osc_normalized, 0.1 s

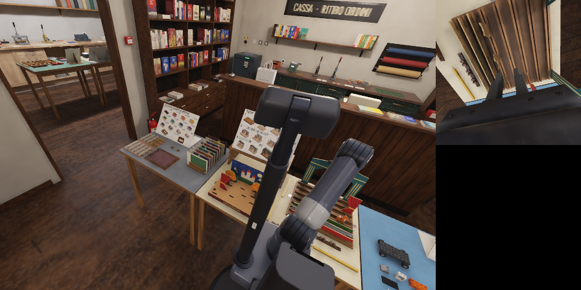R 559 -172 201, 0 1 -100, 100 -3 0, 24. Base. Camera -453 137 972, 73 36 -58, 49 -87 9

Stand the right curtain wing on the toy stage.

[0.049, -0.142, -0.002, 0.000, 0.000, 0.000, 0.56, 0.000, 0.000, 0.000]
